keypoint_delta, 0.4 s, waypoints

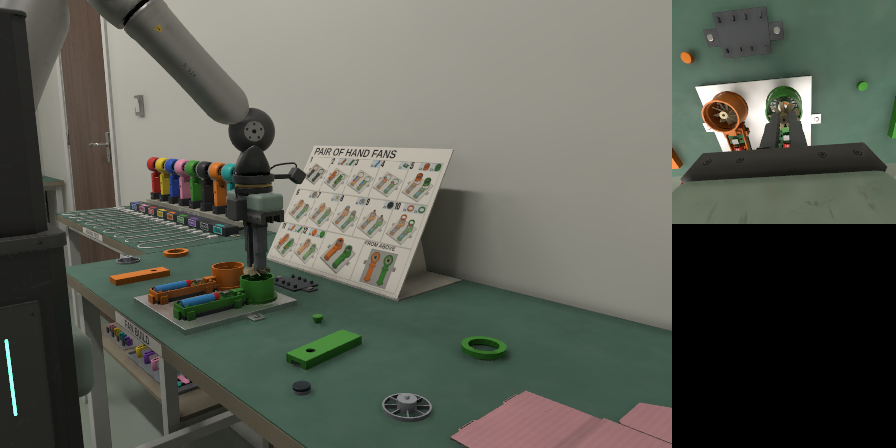R -141 225 898, 0 100 0, 65 0 -76, 12. Base. Camera 304, 0 18 98, 100 1 0

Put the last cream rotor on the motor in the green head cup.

R500518500508500491493500509 B499500500
